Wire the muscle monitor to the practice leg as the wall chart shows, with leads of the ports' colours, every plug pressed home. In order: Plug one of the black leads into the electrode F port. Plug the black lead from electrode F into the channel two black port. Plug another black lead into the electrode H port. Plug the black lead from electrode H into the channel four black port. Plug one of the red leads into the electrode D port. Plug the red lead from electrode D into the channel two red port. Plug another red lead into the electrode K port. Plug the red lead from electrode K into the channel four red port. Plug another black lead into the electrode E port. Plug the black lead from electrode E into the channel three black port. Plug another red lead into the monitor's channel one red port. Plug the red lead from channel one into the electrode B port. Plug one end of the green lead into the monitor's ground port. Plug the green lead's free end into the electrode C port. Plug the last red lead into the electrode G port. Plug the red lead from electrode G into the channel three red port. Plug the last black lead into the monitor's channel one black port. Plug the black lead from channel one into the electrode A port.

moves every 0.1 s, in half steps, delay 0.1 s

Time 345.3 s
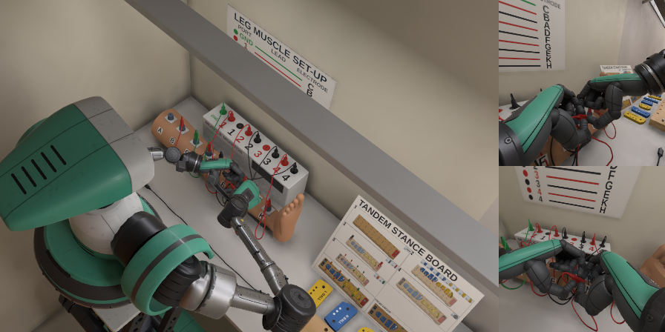C554 R510857483474586544575489565001t517534606i518556609m506545563r490542556l478542551e540805369 L510855483558561447419542459004t517471607i519447609m506457574r490460566l479461560e379828489

Lt501491496i502509494l501500497
Lt500492496i500511494m500500497r500500497l501500497
Lt500492496m500500497r500500497l501499497
Lm500500497r500500497
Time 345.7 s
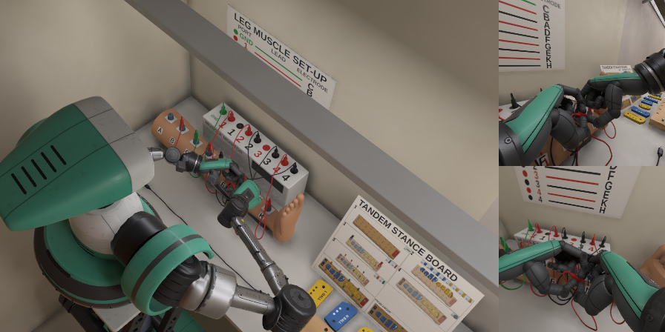C554 R510857483474586544575489565001t518534606i519556608m506545563r490542556l478542551e540804369 L510855483558561446419542459000t518467606i524447609m507457571r490460563l479461556e379828488

hold
Lt501492496i499512493m500500497r500500497l500500498
hold
hold
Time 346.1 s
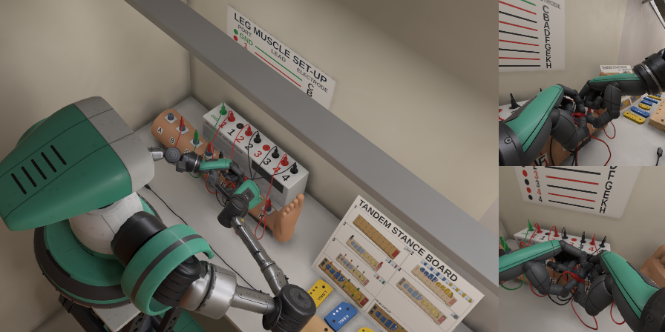C554 R510857483474586544575489565001t518534606i518556609m506545563r490542556l478542551e540805369 L510855482558561446419542459000t517466607i521446610m507456569r491460559l479460554e379828488

Li502513492m500500497r499499498l500499499
Rt501506498i502492495
hold
Lm500499498r500498499l500499499
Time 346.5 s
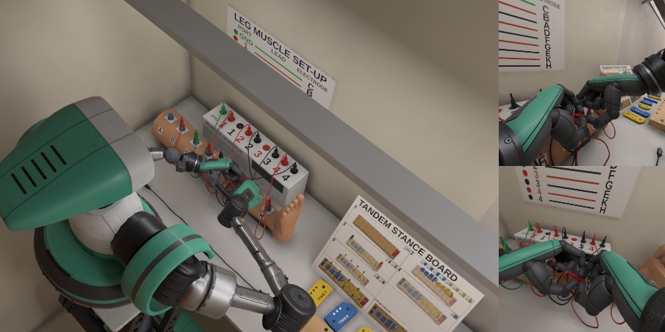C554 R510858483474586544575489565001t517535606i518556610m506545563r490542556l478542551e540805369 L510855482558561446419542459001t517467607i518446610m506456565r490459557l479459552e379828488

hold
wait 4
R500496500t500503499i500495497 L500502500
R500494500t500501500i500499500 L500500500
Rt500499500i500501500
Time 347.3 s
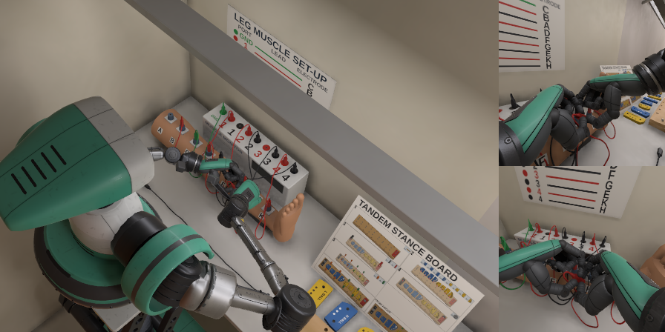C554 R510857483474586544575489565001t517535606i519556610m506545563r490542556l478542551e540805369 L510855483558561446419542459001t517467607i519446610m506455564r490458556l478458551e379828489

R500494498t501498500i501502500
R503486494t500497500i500502499
R507474487t500497500i500502499
R512466483t500493501i499509497m500499504r500498502l500499501
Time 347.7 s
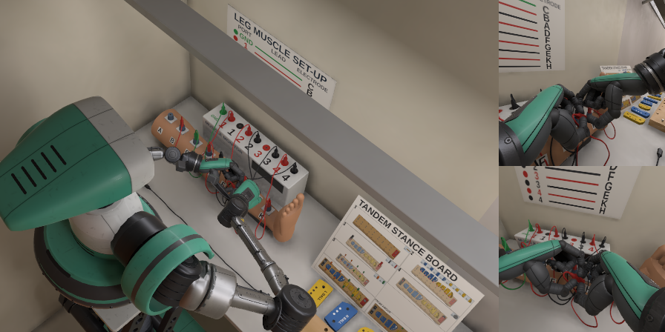C554 R510856483474586544575489565004t517533606i519560611m506545563r490542556l478542551e540804368 L510855483558561446419542459002t517467607i518446610m506455564r490458556l478458551e379828489

R510468483t500495500i499507496m500500506r500498506l501498505
R507482489t500498500i499505498m500500506l500499503
Ri500500499m500500506l501499505
Ri500498500m500499505r500500502l501499504
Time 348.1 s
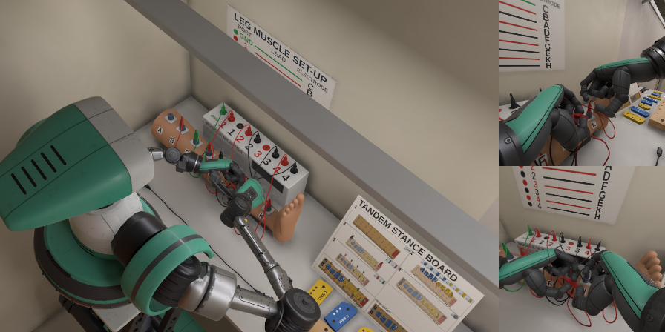C554 R512850480474586544575489565013t517528606i517568607m506544568r490540561l478540555e542801365 L510855482558561446419542459002t517467607i518446610m506455564r490458556l478458551e379828489

Rm500499504r500500502
Rm500500502r500500502l500500502
Rr500500502l500500501
Rr500500502
hold
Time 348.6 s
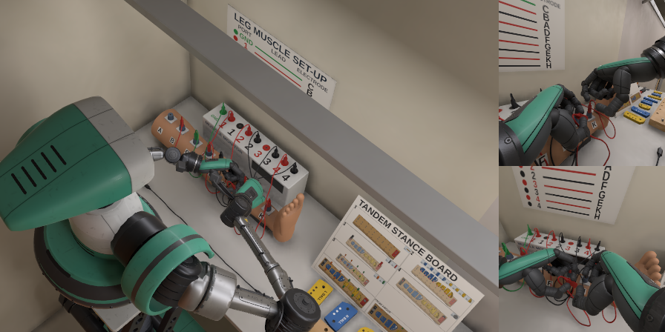C554 R512850480474586544575489565011t517528606i517566607m506544574r490540565l478539559e542801365 L510855483558561446419542459002t517467607i518446610m506455564r490458556l478458551e379828489

hold
hold
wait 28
R496506496 L497496514500500502500t501488493i503515490
R491516491 L493490529500496504500t502482489i505520485
